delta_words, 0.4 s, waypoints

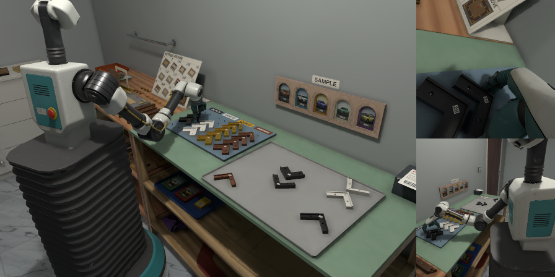R -106 725 1602, 0 100 2, 10 -2 99, 86, tips 15 -5 124, 24 96 126, 6 97 125, -10 40 58, -22 40 54. Base. Camera 754, -3 47 88, 100 6 0

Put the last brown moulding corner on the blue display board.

R up 31 away 1 close 3t499502500i500500500m500500500r500500505l501499505 B500500500
